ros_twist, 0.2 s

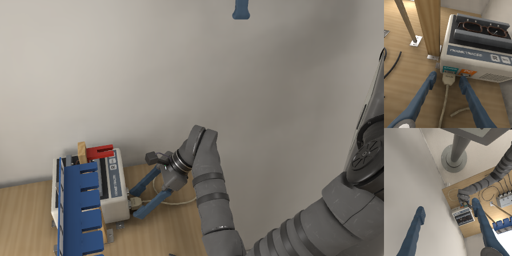R 416 0 546, 0 0 -100, -45 89 0, 124. L 565 241 40, 52 46 -72, 66 -75 0, 62. Camera 137 761 883, 34 -67 -66, -89 -46 0

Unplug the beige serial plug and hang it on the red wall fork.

right_twist: {linear: {x: 0.000, y: 0.000, z: 0.000}, angular: {x: 0.00, y: 0.00, z: 0.00}}
right_gripper: {position: 0.124}
left_twist: {linear: {x: 0.000, y: 0.000, z: 0.000}, angular: {x: 0.00, y: 0.00, z: 0.00}}
left_gripper: {position: 0.062}
